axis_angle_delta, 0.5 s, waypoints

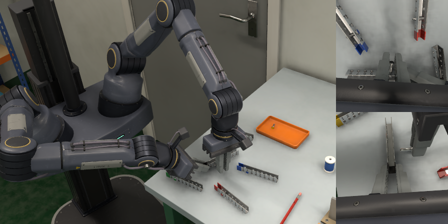R 514 161 17, 9 74 -67, 99 -13 0, 13. L 566 195 30, -1 -9 -100, -12 -99 9, 9. Camera 1279 -368 945, -69 40 -61, 57 81 -12

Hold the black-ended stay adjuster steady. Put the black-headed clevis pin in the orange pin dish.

right position: 0.0 0.0 0.0; gripper: 0.0
left position: 0.6 7.3 3.3; rotation: -0.01 -0.14 -0.99 15.2; gripper: 0.0
